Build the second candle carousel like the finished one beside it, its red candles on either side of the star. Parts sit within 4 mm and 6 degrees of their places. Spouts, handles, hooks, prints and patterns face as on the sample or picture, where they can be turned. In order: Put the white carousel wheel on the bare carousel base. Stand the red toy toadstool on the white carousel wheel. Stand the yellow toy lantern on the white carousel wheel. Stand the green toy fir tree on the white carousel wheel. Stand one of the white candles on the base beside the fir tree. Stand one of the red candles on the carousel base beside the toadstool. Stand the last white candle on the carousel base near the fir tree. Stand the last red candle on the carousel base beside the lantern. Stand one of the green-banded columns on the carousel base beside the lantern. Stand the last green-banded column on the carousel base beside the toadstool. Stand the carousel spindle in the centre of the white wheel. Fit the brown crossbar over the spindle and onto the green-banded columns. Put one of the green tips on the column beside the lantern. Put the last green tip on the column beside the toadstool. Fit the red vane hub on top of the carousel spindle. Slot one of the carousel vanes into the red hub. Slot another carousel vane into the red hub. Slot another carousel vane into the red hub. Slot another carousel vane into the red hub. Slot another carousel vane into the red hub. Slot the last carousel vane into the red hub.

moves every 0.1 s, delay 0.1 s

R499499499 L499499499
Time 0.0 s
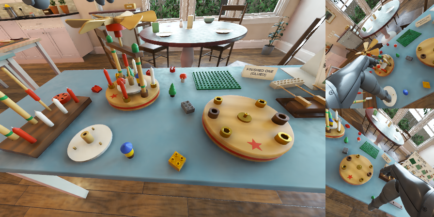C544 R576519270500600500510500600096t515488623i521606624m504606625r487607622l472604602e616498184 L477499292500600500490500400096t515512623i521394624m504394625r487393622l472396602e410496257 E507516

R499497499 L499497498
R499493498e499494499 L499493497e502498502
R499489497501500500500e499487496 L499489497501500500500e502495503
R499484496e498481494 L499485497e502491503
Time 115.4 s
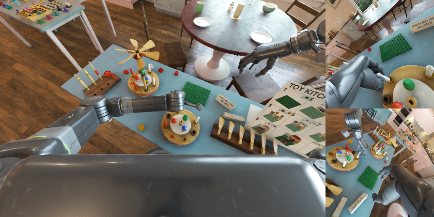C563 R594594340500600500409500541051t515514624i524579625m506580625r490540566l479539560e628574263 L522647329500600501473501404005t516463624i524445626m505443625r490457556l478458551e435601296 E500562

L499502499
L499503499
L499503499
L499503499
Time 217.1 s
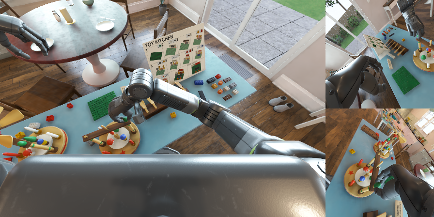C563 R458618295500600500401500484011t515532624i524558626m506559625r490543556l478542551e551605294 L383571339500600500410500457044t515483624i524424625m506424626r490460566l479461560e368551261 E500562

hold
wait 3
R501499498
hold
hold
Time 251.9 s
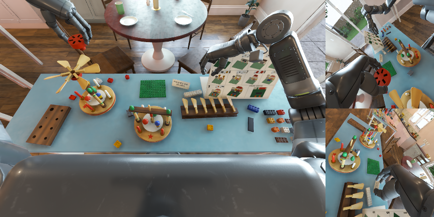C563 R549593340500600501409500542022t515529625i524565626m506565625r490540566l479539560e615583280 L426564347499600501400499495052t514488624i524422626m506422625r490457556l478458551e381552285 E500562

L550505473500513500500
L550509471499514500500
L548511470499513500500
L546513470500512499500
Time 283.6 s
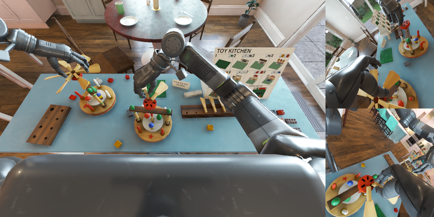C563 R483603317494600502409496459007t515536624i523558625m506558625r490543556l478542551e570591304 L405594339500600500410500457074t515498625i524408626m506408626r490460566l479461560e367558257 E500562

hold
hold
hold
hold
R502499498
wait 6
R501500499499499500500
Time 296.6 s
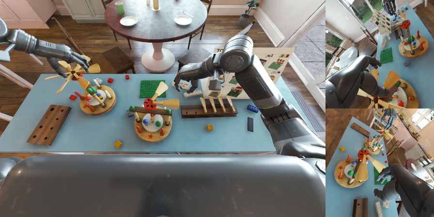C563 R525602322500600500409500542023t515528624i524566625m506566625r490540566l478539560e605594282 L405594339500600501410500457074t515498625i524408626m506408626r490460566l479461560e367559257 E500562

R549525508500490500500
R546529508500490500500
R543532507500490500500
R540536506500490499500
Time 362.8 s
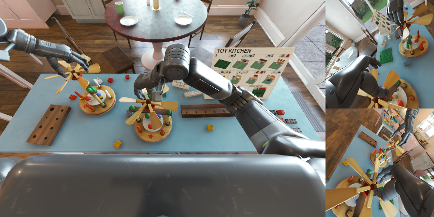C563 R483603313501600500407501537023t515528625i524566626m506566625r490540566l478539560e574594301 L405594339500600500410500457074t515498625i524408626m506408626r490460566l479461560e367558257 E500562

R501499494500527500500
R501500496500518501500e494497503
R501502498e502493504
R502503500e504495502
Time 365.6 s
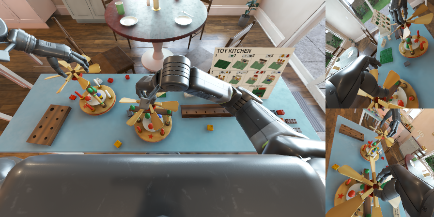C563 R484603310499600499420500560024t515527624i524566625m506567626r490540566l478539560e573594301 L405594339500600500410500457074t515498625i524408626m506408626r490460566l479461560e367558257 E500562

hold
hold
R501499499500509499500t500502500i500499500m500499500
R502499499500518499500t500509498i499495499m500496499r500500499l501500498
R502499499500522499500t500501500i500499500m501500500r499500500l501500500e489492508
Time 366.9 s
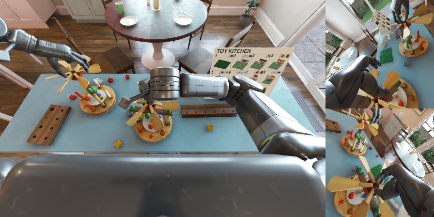C563 R485604310501600499450501587017t515531624i523563625m506563625r490540566l478539560e569584307 L405594339500600500410500457074t515498625i524408626m506408626r490460566l479461560e367559257 E500562

R502507500e502503498
R502509500
R502511500
R503512500i501501501
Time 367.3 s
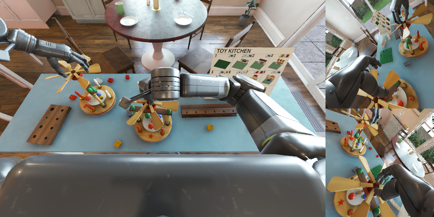C563 R485604311500600500451500587017t515531624i523562625m506563625r490540566l478539560e570584308 L405594339500600501410500457074t515498625i524408626m506408626r490460566l479461560e367559258 E500562

Ri501502501
R503512499t500499501
hold
Rt500498501m500502501
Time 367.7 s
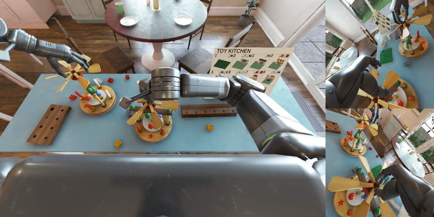C563 R485604311500600500450500587016t515531624i524562625m506563625r490540566l478539560e570585308 L405594339500600501410500457074t515498625i524408626m506408626r490460566l479461560e367559258 E500562

Ri500503501
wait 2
R502510500t500497501i501504501
R502508500499499499500
R502507500499498499500
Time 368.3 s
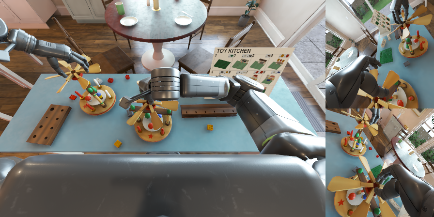C563 R485604311500600499450500587016t515532624i524562625m506563625r490540566l478539560e570585308 L405594339500600501410500457074t515498625i524408626m506408626r490460566l479461560e367559258 E500562

R502506499499497499500t499496501
R502504499
R502503499
R502501499t499495501i500504501
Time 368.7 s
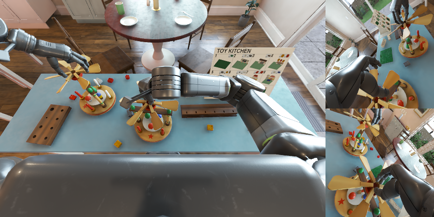C563 R485604311500600499448501585017t516531624i524563625m506563625r490540566l478539560e570584307 L405594339500600501410500457074t515498625i524408626m506408626r490460566l479461560e367558257 E500562

R501499499
R501498499t499496501i500503501
R501497499500498500500t499496501i500504501m501504501
R500496498501489500500t500499500i500501500m500502500
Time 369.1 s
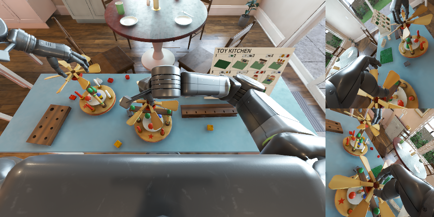C563 R485604310501600498448502585024t515527625i524567626m506565626r490540566l478539560e570584307 L405594339500600500410500457074t515498625i524408626m506408626r490460566l479461560e367558257 E500562

R500497498501479500500t501501499i500499499
R501499499500472500500
R501499499500467501500
R500499499500464501500
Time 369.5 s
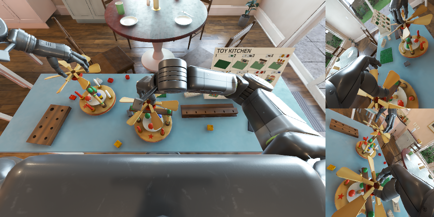C563 R485603310501600499424502565024t515527625i524566626m506566626r490540566l478539560e575583307 L405594339500600501410500457074t515498625i524408626m506408626r490460566l479461560e367558257 E500562

R500499499500463501500
R500499499500463501500
R500499499500462501500
R500499498500462501500
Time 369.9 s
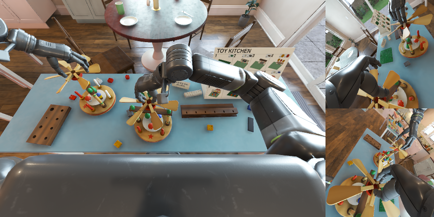C563 R484603310501600500401501517024t515527625i524566625m506566626r490540566l478539560e582580306 L405594339500600500410500457074t515498625i524408626m506408626r490460566l479461560e367558257 E500562

R500499498500464501500
R500499499500468501500
R501499499500474500500
R501499498500484500500
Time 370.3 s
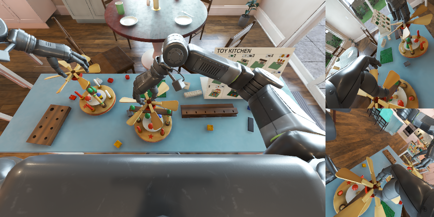C563 R484603310500600500405500469024t515527625i524566625m506566626r490540566l478539560e580578307 L405594339500600500410500457074t515498625i524408626m506408626r490460566l479461560e367558257 E500562

hold
hold
hold
R501500500500499500500
R500501501500498501500
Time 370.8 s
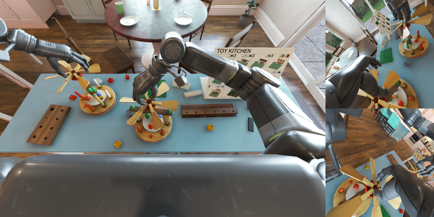C563 R484603310500600500408500460024t515527625i524566625m506566626r490540566l478539560e577578308 L405594339500600500410500457074t515498625i524408626m506408626r490460566l479461560e367558257 E500562

R500501500
R500501499
R501503499
R502504499
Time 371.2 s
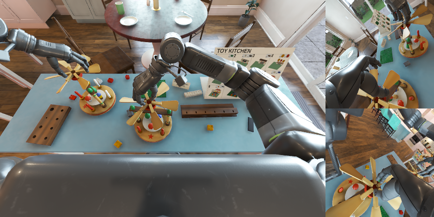C563 R484604310499600500409499458024t515527625i524566625m506566626r490540566l478539560e577578308 L405594339500600500410500457074t515498625i524408626m506408626r490460566l479461560e367558257 E500562

R503506499
R504508500
R504511500t500501500
R504513500500500499500
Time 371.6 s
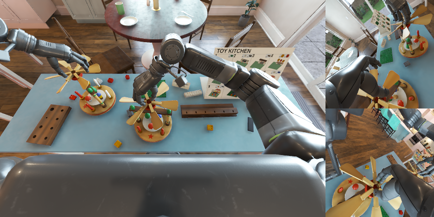C563 R484604310499600500409499458024t515527624i524566625m506566625r490540566l478539560e577579308 L405594339500600501410500457074t515498625i524408626m506408626r490460566l479461560e367559257 E500562

R505513500
hold
Rm500500499
hold
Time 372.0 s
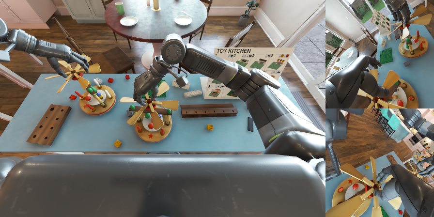C563 R484604311498600500409499458024t515528624i524566625m506566625r490540566l478539560e578579308 L405594339500600501410500457074t515498625i524408626m506408626r490460566l479461560e367559258 E500562

Ri499500500
Rm500500501
Rm500500501
Ri500499501
R503512500
R502510500t501500501
R502508500
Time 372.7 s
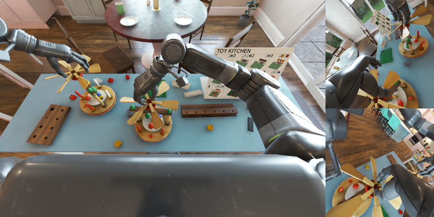C563 R484604310498600500409499458023t514528624i523566626m506566625r490540566l478539560e578579308 L405594339500600501410500457074t515498625i524408626m506408626r490460566l479461560e367559258 E500562

R503507500t501499501i501499500
R505507499500498499500
R506507498500497499500
R505507497500497500500
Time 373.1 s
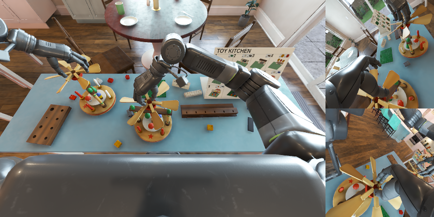C563 R484604310499600500409499458023t515528625i524566626m506566625r490540566l478539560e578579308 L405594339500600501410500457074t515498625i524408626m506408626r490460566l479461560e367559257 E500562

R504507498500498500500
hold
R502507501
R500507501t500500499
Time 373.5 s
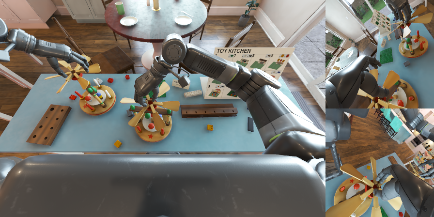C563 R485604309499600501411499455023t516527625i524565626m506566625r490540566l478539560e578579308 L405594339500600501410500457074t515498625i524408626m506408626r490460566l479461560e367559257 E500562

R499507501m500501500
R499507501i500501500
Rt499500500
R501506500
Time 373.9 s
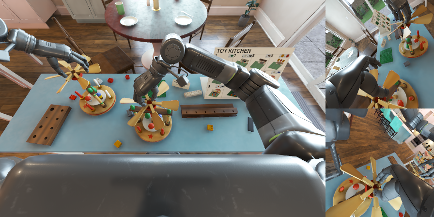C563 R484604310499600500411499455024t516527624i524566625m506566625r490540566l478539560e577579308 L405594339500600501410500457074t515498625i524408626m506408626r490460566l479461560e367559257 E500562

R502505500
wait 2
R501504500t499499501
R501503500500501499500
R501501500
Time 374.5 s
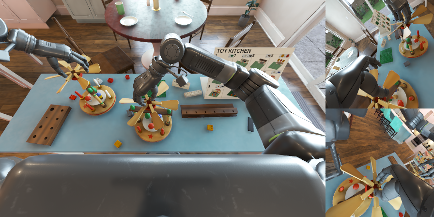C563 R484604310499600500411499455024t515528624i524566625m506567625r490540566l478539560e577579308 L405594339500600501410500457074t515498625i524408626m506408626r490460566l479461560e367558257 E500562

R501500499
R501499499
R501498499i500501500
R500497499
R500496499
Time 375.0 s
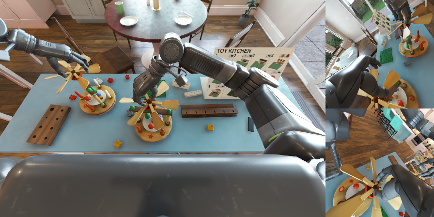C563 R484604310500600500410500456024t514527625i524566625m506567625r490540566l478539560e577578308 L405594339500600500410500457074t515498625i524408626m506408626r490460566l479461560e367558257 E500562

Rt501501500
R501498499i500499500
hold
hold
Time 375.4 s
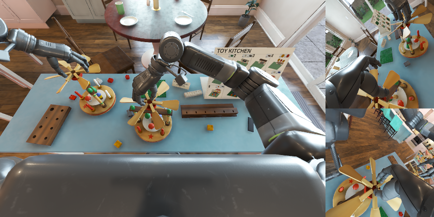C563 R484603310500600500410500456024t515527625i524567625m506567625r490540566l478539560e576578308 L405594339500600500410500457074t515498625i524408626m506408626r490460566l479461560e367558257 E500562

hold
hold
hold
hold
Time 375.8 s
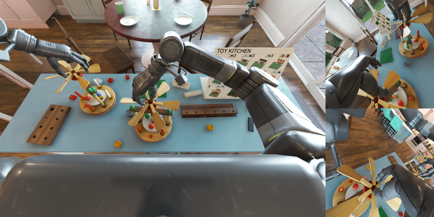C563 R484603310500600500410500456023t515528625i524566625m506567625r490540566l478539560e576578309 L405594339500600500410500457074t515498625i524408626m506408626r490460566l479461560e367558257 E500562

hold
hold
R504499498500501501500
R507500498499502501500
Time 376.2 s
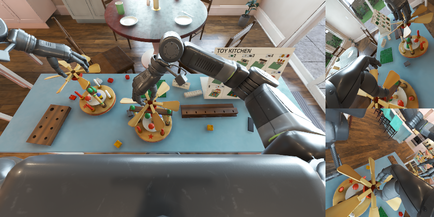C563 R484603310500600500410500456023t515528625i524566625m506567625r490540566l478539560e576578308 L405594339500600500410500457074t515498625i524408626m506408626r490460566l479461560e367558257 E500562

R506501498
R503502499
R501503499
R501504500
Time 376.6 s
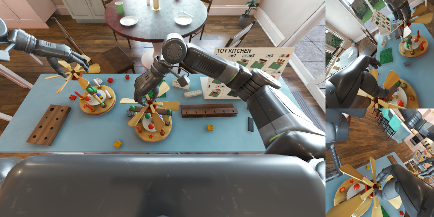C563 R485604309499600499410499457023t515528625i524566625m506567625r490540566l478539560e578579308 L405594339500600500410500457074t515498625i524408626m506408626r490460566l479461560e367558257 E500562

R501505500
R501506500m500499500
R500507500
R499507500i500501500
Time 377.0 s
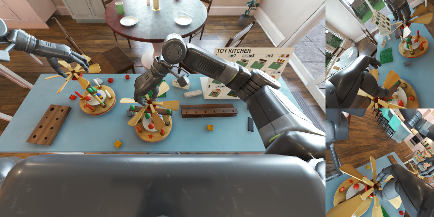C563 R485604310499600500410499457023t515528625i524566625m506566625r490540566l478539560e578579308 L405594339500600501410500457074t515498625i524408626m506408626r490460566l479461560e367558257 E500562

R498506500t500499499
R498506500499500500500
Rt500499500
R501506499m500501501
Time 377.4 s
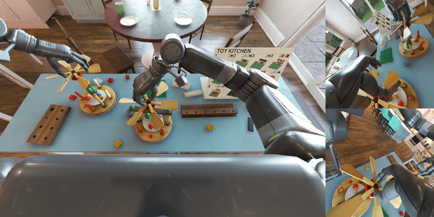C563 R484604310499600499409498458023t515528623i524566625m506566625r490540566l478539560e577579308 L405594339500600501410500457074t515498625i524408626m506408626r490460566l479461560e367559257 E500562

R502505499
hold
R503505500i500500501
R503504500
hold
Rt501498501
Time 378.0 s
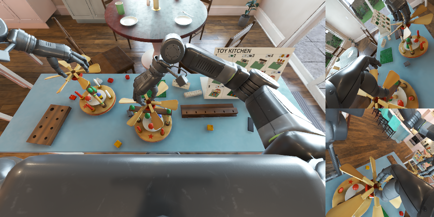C563 R484604310498600499410498458023t515528624i524566626m506566626r490540566l478539560e577579308 L405594339500600501410500457074t515498625i524408626m506408626r490460566l479461560e367558257 E500562

hold
R502504500500500499500i500501500
Rm501501500
hold
R502504499t501498501i500501500
R503505498500501500500
R505505498
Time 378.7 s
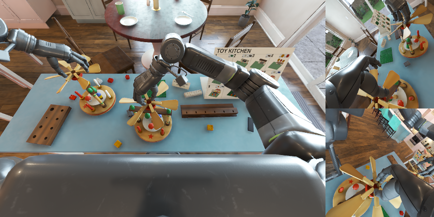C563 R484604310499600499409499458023t515528624i524566626m507566625r490540566l478539560e577579308 L405594339500600501410500457074t515498625i524408626m506408626r490460566l479461560e367558257 E500562

R506506498m500501500
R505506498499501499500m499501500
R504506499
Ri500502500
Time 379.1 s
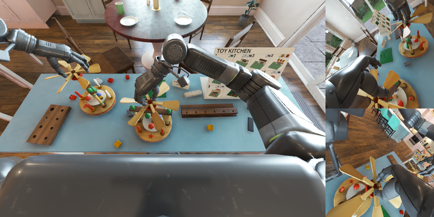C563 R485604310499600499409498459023t515528625i524566625m507566625r490540566l478539560e579579308 L405594339500600501410500457074t515498625i524408626m506408626r490460566l479461560e367559257 E500562

R501505500
R500505501
R499504501500500500500t502498500m500501501
hold
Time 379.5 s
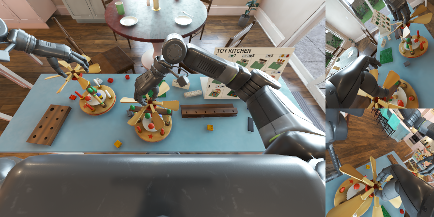C563 R485604310499600499409499459023t514528625i523566625m506566625r490540566l478539560e578579308 L405594339500600501410500457074t515498625i524408626m506408626r490460566l479461560e367558257 E500562

R500503500t502497500i501502501
hold
hold
Ri500502501
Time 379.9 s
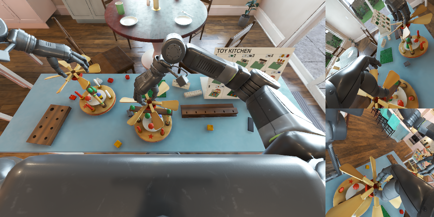C563 R485604310499600499409499459024t516527624i524566625m506566625r490540566l478539560e578579308 L405594339500600500410500457074t515498625i524408626m506408626r490460566l479461560e367558257 E500562

hold
hold
R501504498m501500501
R500505498500499500500t500498501
R500505498
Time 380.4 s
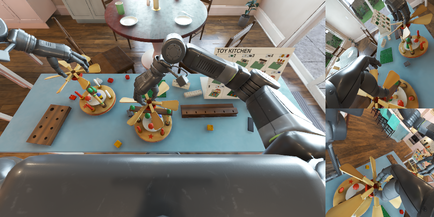C563 R484604310499600499409498459024t516527624i524566626m506567625r490540566l478539560e578579308 L405594339500600501410500457074t515498625i524408626m506408626r490460566l479461560e367558257 E500562

hold
R502505499
R502504500i500501500
Rt499499500m500501500
R502503500
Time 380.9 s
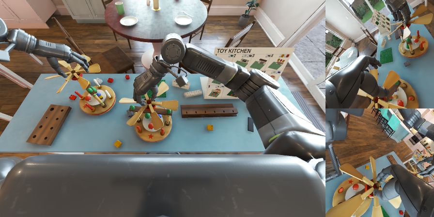C563 R484604310499600499409498458024t516527625i524566626m507566626r490540566l478539560e578579308 L405594339500600501410500457074t515498625i524408626m506408626r490460566l479461560e367558257 E500562

hold
Rm499500500
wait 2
R502502499t499499501
R501501499
R501500499t499499500i500501500
R501499499i500500499
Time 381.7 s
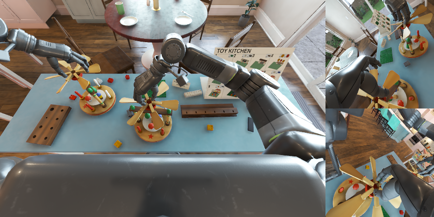C563 R484604310499600499409498458025t515527625i524567626m506566626r490540566l478539560e578579308 L405594339500600500410500457074t515498625i524408626m506408626r490460566l479461560e367558257 E500562

Ri500499500
R501497499
R501496499500500500500t500501500
R501495499
hold
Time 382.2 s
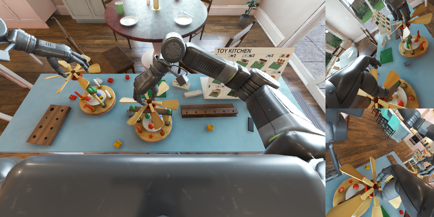C563 R484603310499600499409499458025t515526625i524566626m506566626r490540566l478539560e578579308 L405594339500600500410500457074t515498625i524408626m506408626r490460566l479461560e367558257 E500562

hold
hold
hold
hold
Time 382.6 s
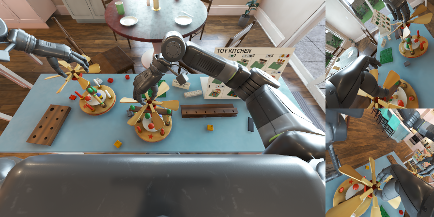C563 R484603310499600499409499458024t515527625i524566626m506566626r490540566l478539560e577578308 L405594339500600500410500457074t515498625i524408626m506408626r490460566l479461560e367558257 E500562

hold
R501501498
R501503498
R502504499
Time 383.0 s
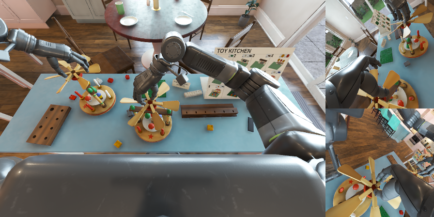C563 R484603310499600499409499458024t515527625i524566626m506566626r490540566l478539560e577579308 L405594339500600500410500457074t515498625i524408626m506408626r490460566l479461560e367558257 E500562

R502504499
R502504499500500499500m501500500
R501505498
R500506497
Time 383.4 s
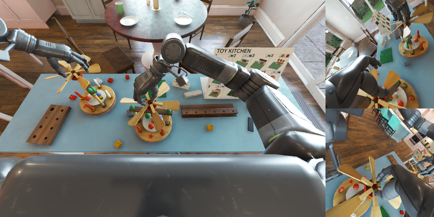C563 R484604310499600499409499458024t515527625i524566625m506566625r490540566l478539560e578579308 L405594339500600501410500457074t515498625i524408626m506408626r490460566l479461560e367558257 E500562

R500505497500500499500t501500500
hold
hold
R502505499
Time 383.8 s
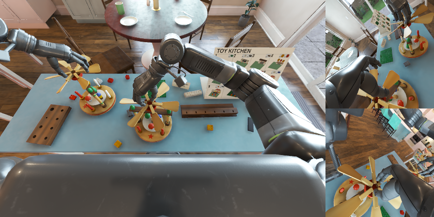C563 R484604309500600499409500458024t515527624i524566626m507566625r490540566l478539560e577579308 L405594339500600500410500457074t515498625i524408626m506408626r490460566l479461560e367559257 E500562

hold
Rm500501501
hold
Rt501501500i500501500
R501505501500500499500
R500505503499500499500
R499505503499500499500
R500505503499500499500m499501501
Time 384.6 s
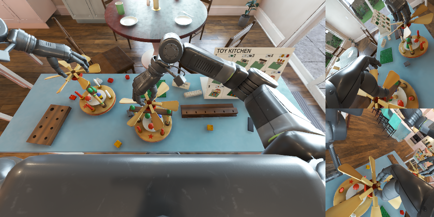C563 R483604310501600499409500458024t515528624i524567625m507566625r490540566l478539560e576579309 L405594339500600501410500457074t515498625i524408626m506408626r490460566l479461560e367559257 E500562

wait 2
R502505499i500499500
Rt501500500
Rm500501500
Rm501502500
hold
R502505500
